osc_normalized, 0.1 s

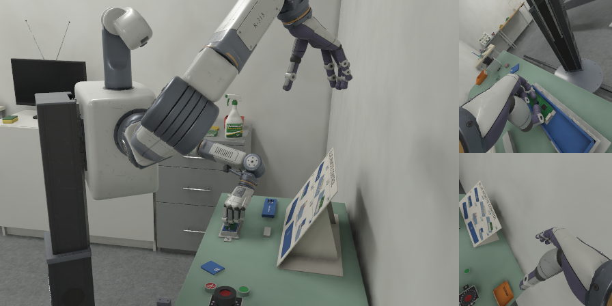R 368 -422 587, 0 0 -100, 100 0 0, 96, tips 15 -12 123, 21 106 124, 4 106 125, -13 107 122, -28 104 102. L 421 63 20, -7 -5 -100, 82 57 -8, 6, tips 17 -30 106, 18 -60 109, 7 -43 69, -10 -41 61, -21 -40 55. Base. Camera -166 -1198 733, 39 87 -31, 91 -40 3

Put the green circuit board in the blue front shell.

[0.000, 0.000, 0.000, 0.000, 0.000, 0.000, -1.00, 0.000, 0.000, 0.000, 0.000, 0.000, 0.000, 0.000, 0.000, 0.000, 0.000, 0.000, 0.000, 0.000, 0.000, 0.000, 0.025, 0.010, 0.040, 0.002, -0.002, 0.062, 0.59, -0.006, 0.048, 0.012, -0.009, -0.059, 0.003, 0.000, 0.000, 0.010, 0.001, 0.000, 0.010, -0.002, 0.000, 0.010, 0.000, 0.000, 0.000]
